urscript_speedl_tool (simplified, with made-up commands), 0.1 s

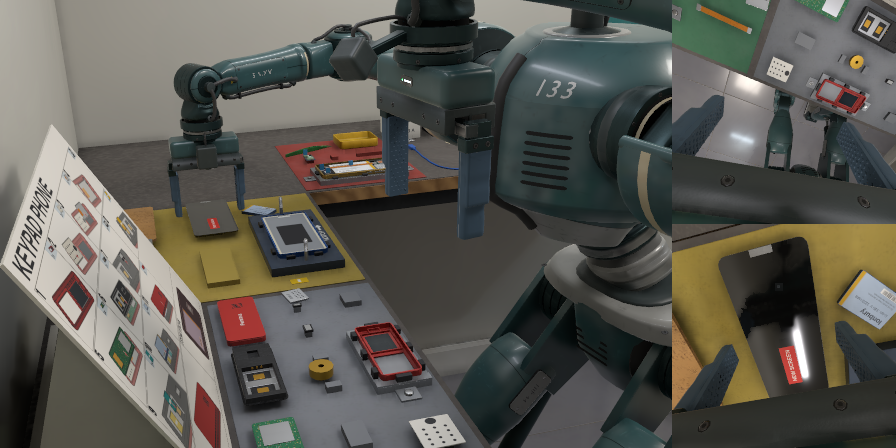R -230 444 1236, 0 100 -1, 96 0 27, 95. L 75 227 626, 0 100 0, -42 0 91, 110. Base. Camera 475, -1 37 93, 100 3 0

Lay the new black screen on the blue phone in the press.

right: speedl(in_tool([0.001, -0.001, 0.024, 0.00, 0.00, 0.00]), a=5)
right: rq_move(36)
left: speedl(in_tool([0.000, 0.000, 0.000, 0.00, 0.00, 0.00]), a=5)
left: rq_move(0)
set_base([0.000, 0.000, 0.00])
